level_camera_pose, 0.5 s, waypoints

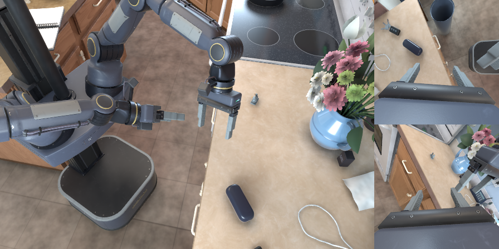R -39 649 519, 84 47 26, 54 -68 -49, 72. L 82 621 458, -7 91 -41, -77 21 61, 85. Camera 791, 0 80 60, 100 0 0
R490662380584547526554432451072 L520655364493591459423521561085

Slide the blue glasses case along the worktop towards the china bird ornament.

R503672389597523499512446416072 L530664343504586450403515517075
